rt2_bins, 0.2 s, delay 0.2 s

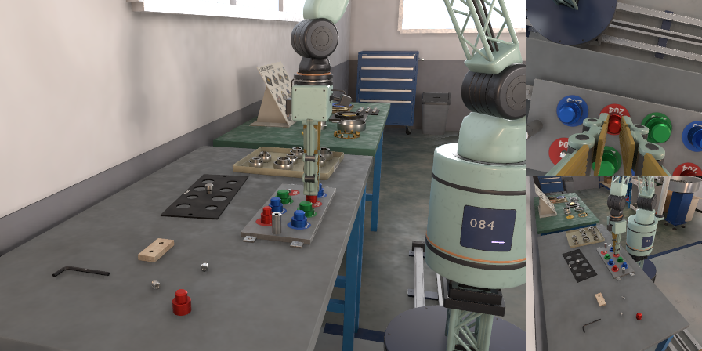R 337 -427 863, 0 0 -100, 100 9 0, 18. Base. Camera 1432 -188 1218, -91 -30 -29, -31 95 -1

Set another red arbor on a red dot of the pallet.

0 128 128 127 128 128 128 255 128 128 128
